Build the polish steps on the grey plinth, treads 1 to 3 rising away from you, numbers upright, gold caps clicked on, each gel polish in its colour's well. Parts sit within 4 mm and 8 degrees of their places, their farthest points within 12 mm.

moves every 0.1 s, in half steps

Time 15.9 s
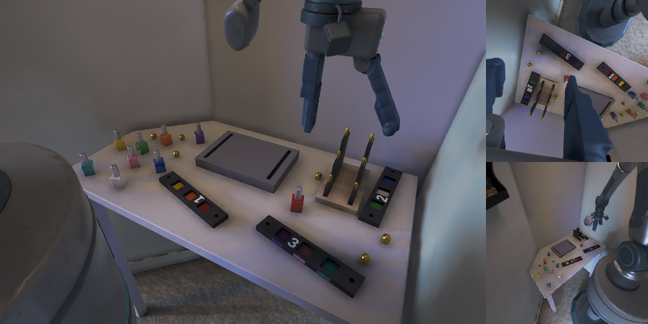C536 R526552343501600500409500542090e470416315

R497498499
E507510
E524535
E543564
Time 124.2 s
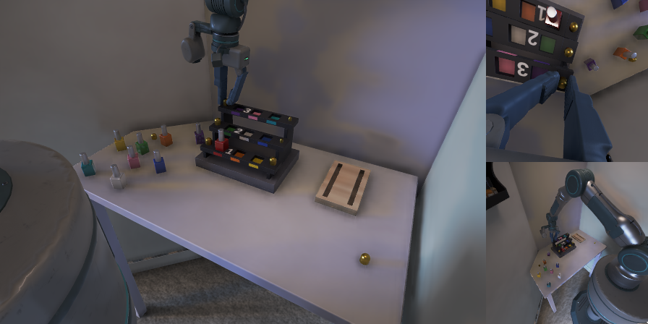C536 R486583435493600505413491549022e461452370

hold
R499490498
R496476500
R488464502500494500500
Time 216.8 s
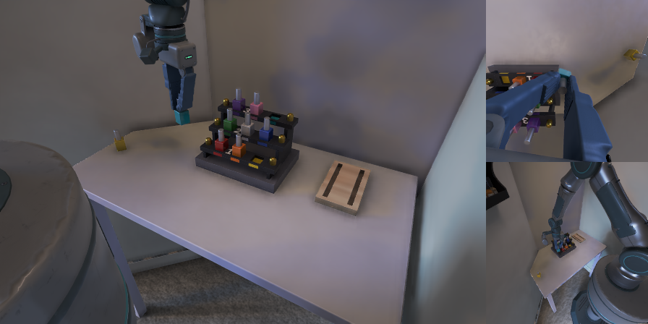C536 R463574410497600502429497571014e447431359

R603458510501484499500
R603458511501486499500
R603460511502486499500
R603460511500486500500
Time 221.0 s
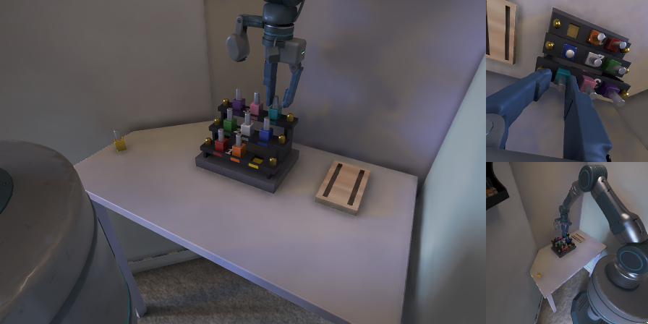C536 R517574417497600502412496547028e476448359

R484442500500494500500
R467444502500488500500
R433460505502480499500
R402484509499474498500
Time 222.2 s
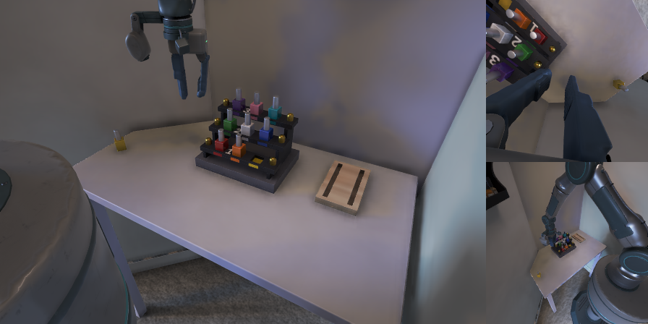C536 R460574423499600501400499502028e446436364

R390522510500476500500
R390520509500476500500
R389520510502476502500
R391520510502476502500
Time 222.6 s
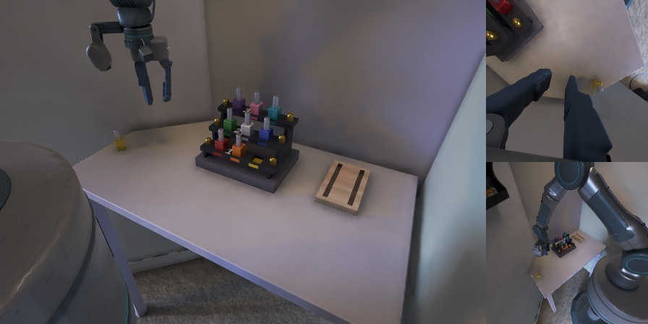C536 R437579426499600501401500484028e433437368

R392522509500476500500
R392524510500476500500
R395532510500476500500
R406544509499478502500
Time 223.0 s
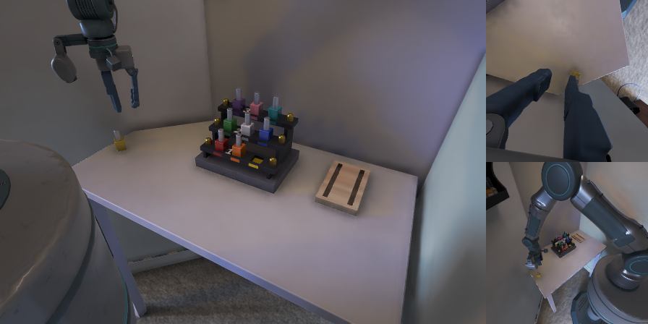C536 R414585428501600500406501467028e419442373

R424558506501484503500
R450560502502490501500
R474544500
R492524499
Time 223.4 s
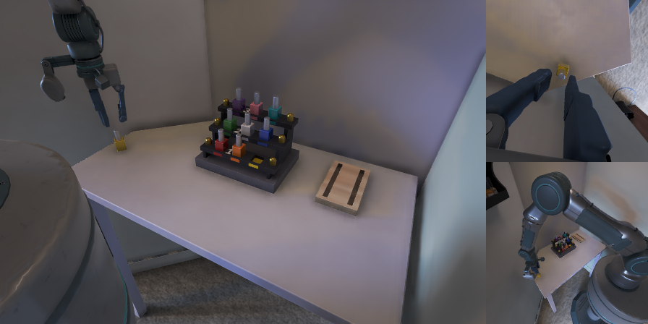C536 R404597429501600501408501461028e411451378

R501512498
R501504498
R501500498
hold
hold
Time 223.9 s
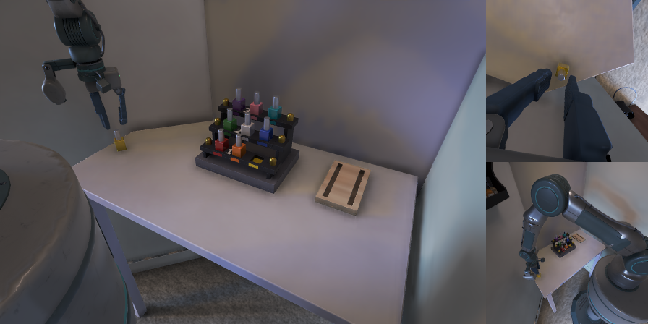C536 R404598430500600501408500461028e411453379

hold
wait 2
R504496495
hold
hold
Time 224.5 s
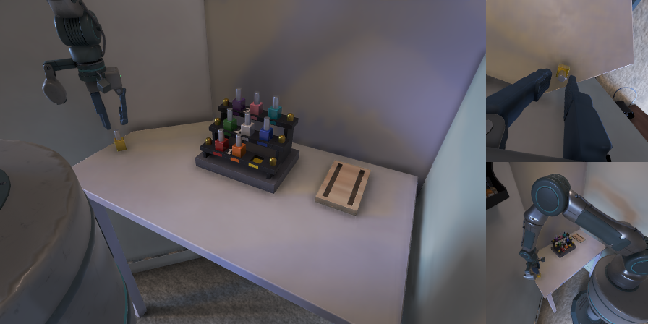C536 R404598429500600501408500461028e411453379

R501498498
hold
R501502498
R501512498
R503524499499500502500
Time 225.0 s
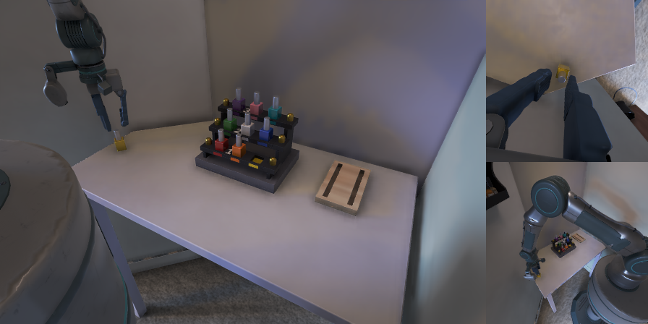C536 R404600429500600501408500461028e411454380

R503534499
R503538499
R502532496
R503520499
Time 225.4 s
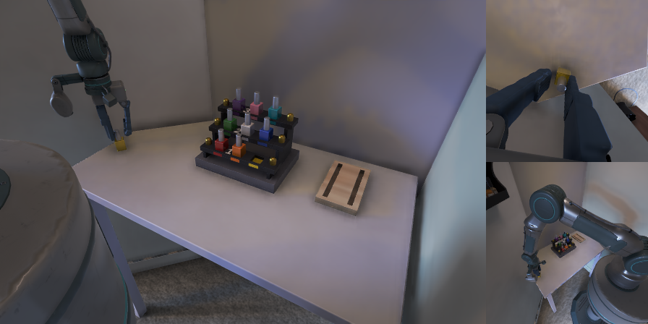C536 R405608430499600500408499461028e411460383

hold
hold
hold
hold
R501498498500500500481
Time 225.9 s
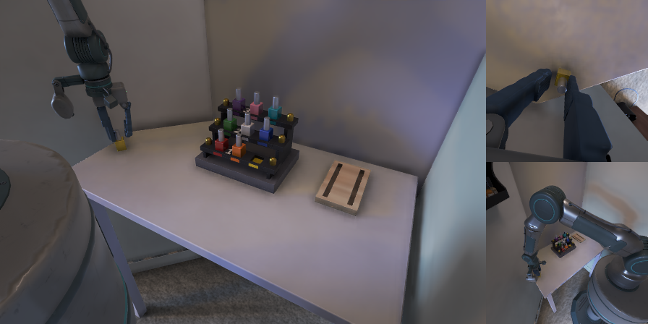C536 R405608430499600500408500461028e411461383

hold
hold
hold
R500492496
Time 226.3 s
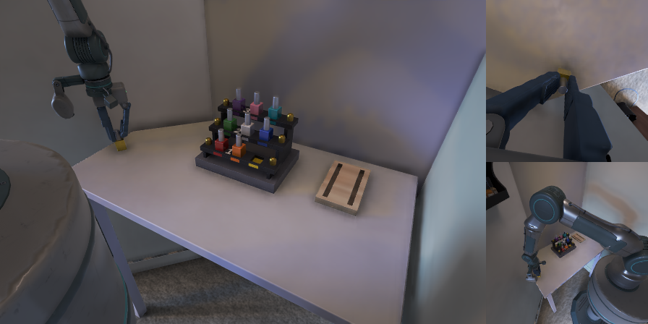C536 R405608430499600500408500461014e411461384

R502476496500504500500
R506454496500508500500
R520424493500516500500
R538410485500524500500
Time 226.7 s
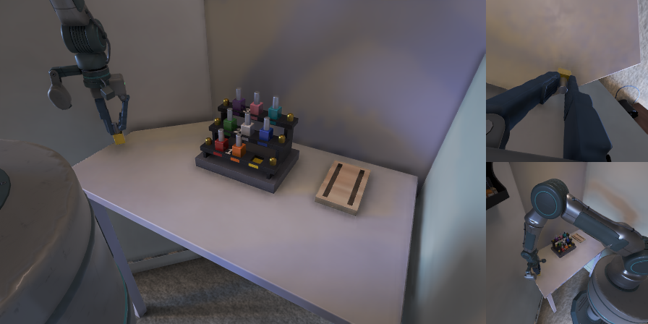C536 R407600429499600501406500467014e413454380

R561416477499528502500
R579436472499528502500
R592456469500526500500
R598468466500524500500
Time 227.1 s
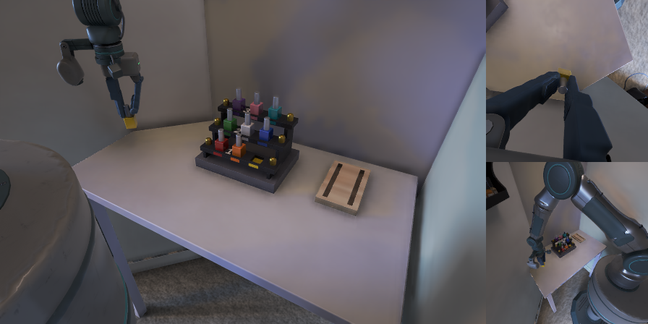C536 R422586424498600501401498486014e423441372

R602476464500522500500
R604480462500522500500
R602482464500524500500
R603482463500524500500
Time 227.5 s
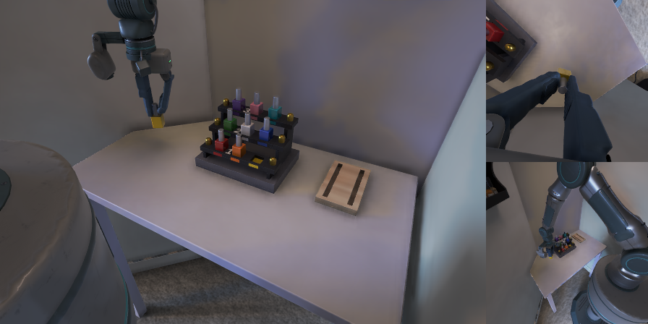C536 R444582417497600502400497503014e437436367

R603480463498522500500
R602480464498522500500
R602482464500522498500
R602482465500522498500
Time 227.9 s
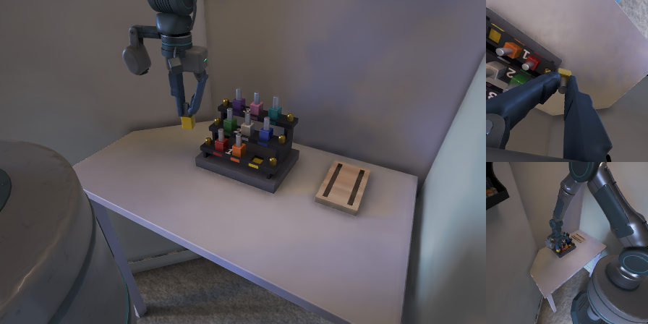C536 R463579410497600502402496518014e450434361

R603480465500522500500
R602482464500524500500
R602486464500524500500
R598496466500524500500
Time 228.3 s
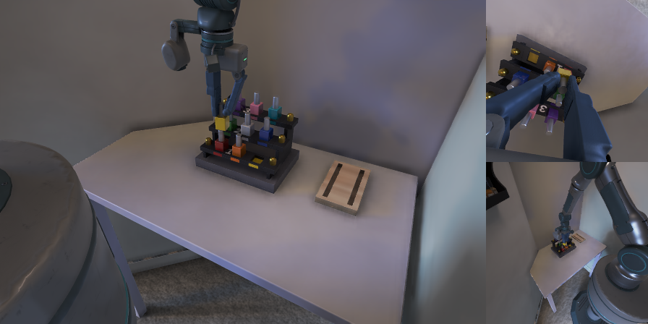C536 R488575402496600503407496536014e462433354

R595518467497524499500
R582544472497520499500
R555566481499512498500
R530570488
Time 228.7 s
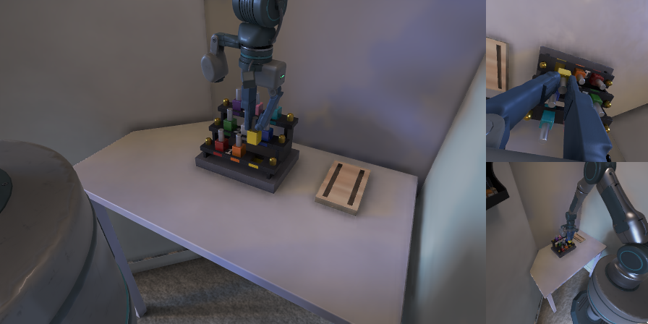C536 R505581397496600502413495549014e474441353

R509550495
R499526498
R496512498
R497506499
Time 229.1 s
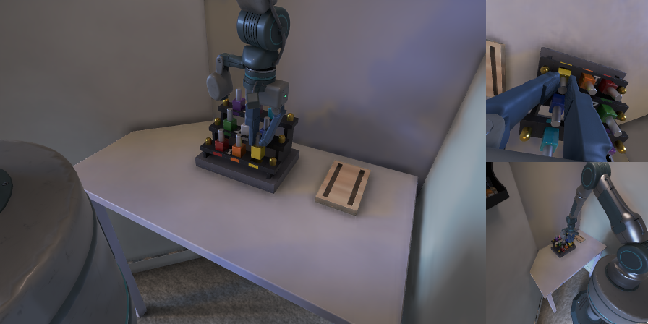C536 R507592396497600502413496549014e477447356

hold
hold
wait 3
R496498500
hold
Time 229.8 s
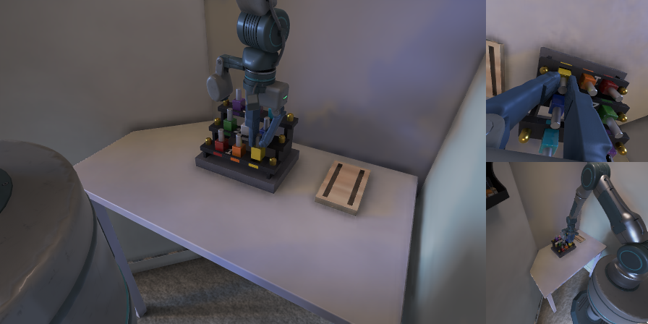C536 R507592396497600502413496549014e477447356

hold
R496496498
hold
hold
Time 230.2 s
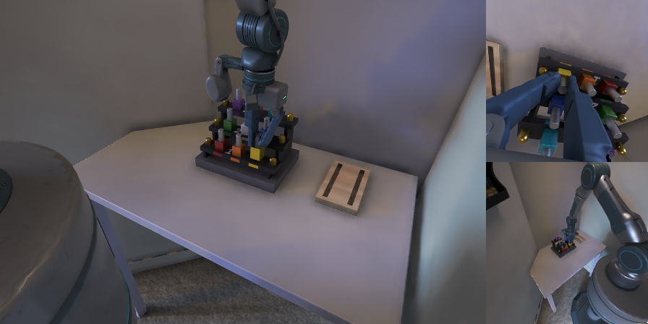C536 R507592396497600502413496549014e477447356

R497500499501500502500
R498506501501502502500
R499508498503502501500
R499508498
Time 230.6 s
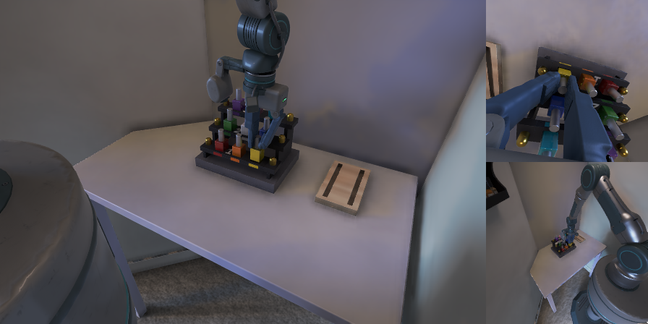C536 R507594396496600503414495550014e478448357

R499508498
R497510499
R497508499
R497504499
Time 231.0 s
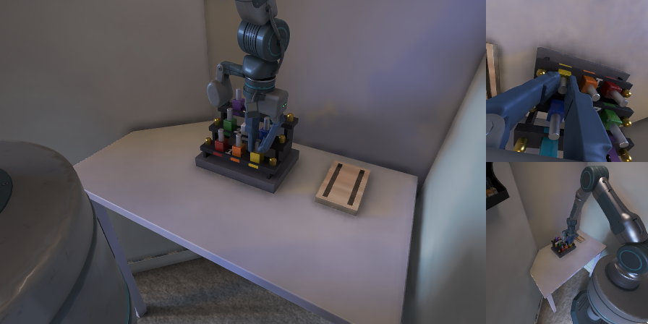C536 R507596396496600503414495550014e479450357

hold
hold
R497498499
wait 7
R497498499500500500511
hold
